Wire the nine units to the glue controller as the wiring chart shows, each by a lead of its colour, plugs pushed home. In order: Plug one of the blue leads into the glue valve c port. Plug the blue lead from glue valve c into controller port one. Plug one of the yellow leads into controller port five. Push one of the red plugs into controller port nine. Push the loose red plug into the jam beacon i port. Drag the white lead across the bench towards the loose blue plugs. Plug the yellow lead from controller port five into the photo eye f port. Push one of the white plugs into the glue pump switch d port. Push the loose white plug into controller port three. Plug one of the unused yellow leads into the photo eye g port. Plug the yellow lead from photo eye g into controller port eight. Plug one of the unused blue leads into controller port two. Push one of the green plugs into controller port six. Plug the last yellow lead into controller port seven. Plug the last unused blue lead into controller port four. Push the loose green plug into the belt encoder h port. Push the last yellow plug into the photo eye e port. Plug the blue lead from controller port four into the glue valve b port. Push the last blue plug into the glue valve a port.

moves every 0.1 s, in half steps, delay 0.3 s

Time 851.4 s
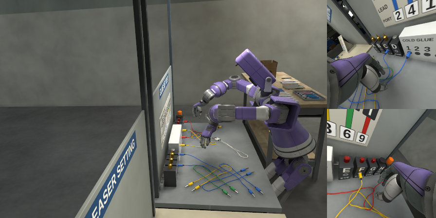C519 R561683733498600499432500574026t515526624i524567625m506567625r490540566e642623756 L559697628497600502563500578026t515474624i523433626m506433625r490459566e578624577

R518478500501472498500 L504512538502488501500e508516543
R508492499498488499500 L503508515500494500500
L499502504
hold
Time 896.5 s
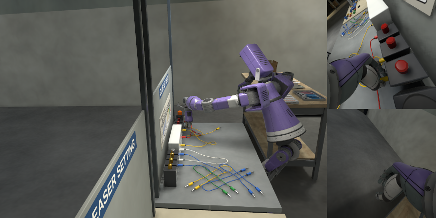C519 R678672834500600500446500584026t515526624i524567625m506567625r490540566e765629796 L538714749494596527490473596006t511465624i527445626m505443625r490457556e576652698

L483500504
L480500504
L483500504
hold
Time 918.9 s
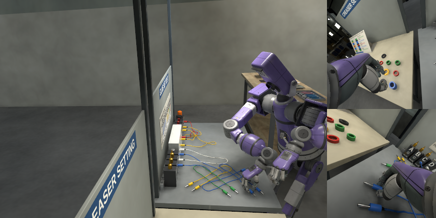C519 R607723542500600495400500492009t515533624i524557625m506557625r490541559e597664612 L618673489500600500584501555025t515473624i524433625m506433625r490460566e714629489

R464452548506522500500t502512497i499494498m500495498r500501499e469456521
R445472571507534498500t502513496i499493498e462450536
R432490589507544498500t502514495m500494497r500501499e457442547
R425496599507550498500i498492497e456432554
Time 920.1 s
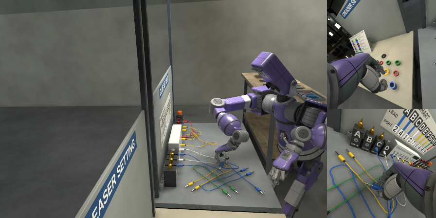C519 R575706585502600501423501564008t515533624i523556625m506556625r490543556e579634638 L618673489499600500584501555025t515473624i524433625m506433625r490460566e714629489

R435500600500560503500e501504564
R434500602502562504500e503504555
R437502599500562506500t501511497i499494498m499495499e505506549
R439504593500562506500t502513496i499493498m499495498e506508539
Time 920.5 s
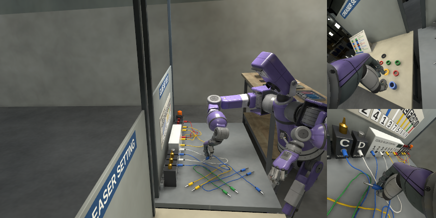C519 R559706607502600499459502591009t515533624i524557625m507557625r490543556e577634654 L618673489500600500584500555025t515473624i524433625m506433625r490460566e714629489

R444508581502554507500t502514496m499494498e505510525
R450516565502544507500e502514510
R458522543502528504500i498492497
R467528520500514503500t501513496
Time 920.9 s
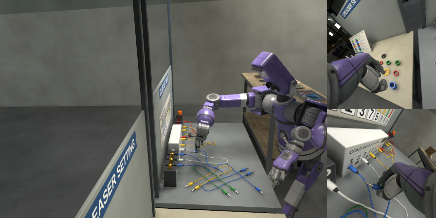C519 R545706629499600499505501600009t515533624i524557626m506557625r490543556e578635665 L618673489499600500584501555025t515473624i524433625m506433625r490460566e714629489

R477526509
R485518503502500501500
R493510502
R498504499
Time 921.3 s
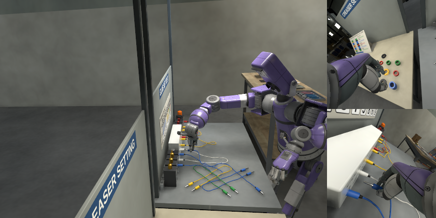C519 R536711639496600500528501596008t515533624i524557626m506556625r490543556e578639665 L618673489500600500584501555025t515473624i524433625m506433625r490460566e714629489

hold
hold
hold
R497500500
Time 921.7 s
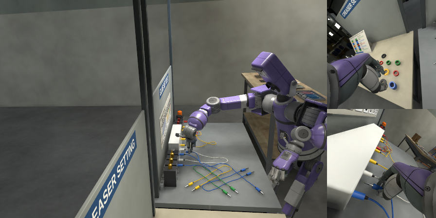C519 R534714640495600501529500596008t515533624i523557626m506556625r490543556e578641663 L618673489500600500584501555025t515473624i524433625m506433625r490460566e714629489

R494500500500498500500
R492500501500496500500
R490498499499496502500
R490498499
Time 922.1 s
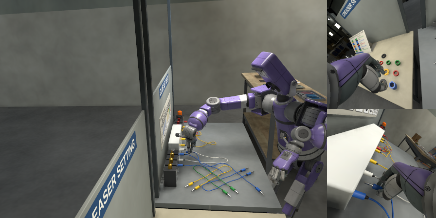C519 R533714639495600501528500596008t515533624i523557626m506556625r490543556e578641663 L618673489500600500584501555025t515473624i524433625m506433625r490460566e714629489

R490500502
R489500501
R489500501
R489500501
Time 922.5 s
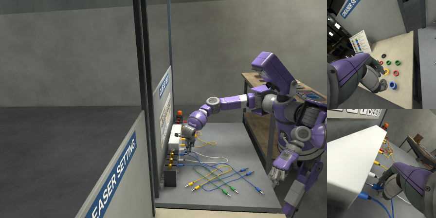C519 R531713640495600500526501597008t515533624i523557626m506556625r490543556e578641662 L618673489500600500584501555025t515473624i524433625m506433625r490460566e714629489

R487500502
R489500501
R489500501
R487500502502500501500
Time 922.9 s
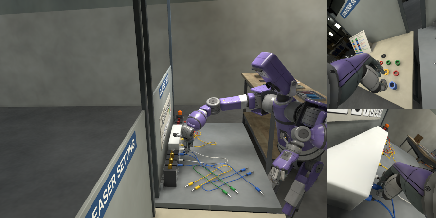C519 R529713640495600500526501596008t515533624i523557626m506556625r490543556e578641661 L618673489500600500584501555025t515473624i524433625m506433625r490460566e714629489

R486500501
R486500501
hold
hold
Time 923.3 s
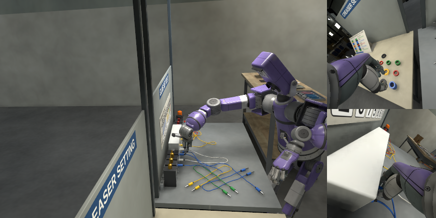C519 R527713640495600501526501596008t514533624i523557626m505556625r490543556e578642658 L618673489499600500584501555025t515473624i524433625m506433625r490460566e714629489

Rt502516494i499491496m500493496
Rt503526489i498486494m500489494r500500501
Rt504528487i497484493m500487493
Rt504528488
R494500500r500500499
